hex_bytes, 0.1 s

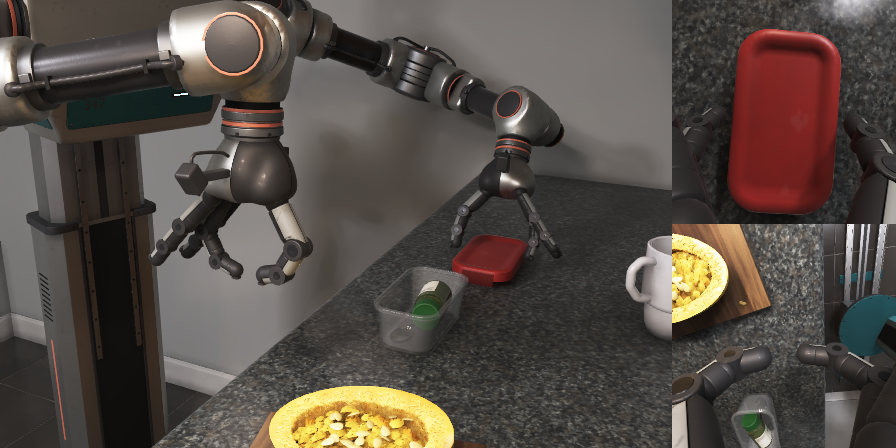R -86 290 672, -4 100 -8, -88 1 48, 19, tips 0 -19 129, 23 103 129, 0 18 131, -23 100 131. L 265 410 1109, -22 86 -47, -90 0 43, 104, tips 0 63 146, 23 -97 134, 0 -59 148, -23 -98 133. Base. Camera 1365, 0 32 95, 100 -1 0

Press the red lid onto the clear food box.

800800800800800800DA48008008008008008008008008008008008007DE8058358008008002868008237F88007F87EB8007AE7F98007F37F4800800800
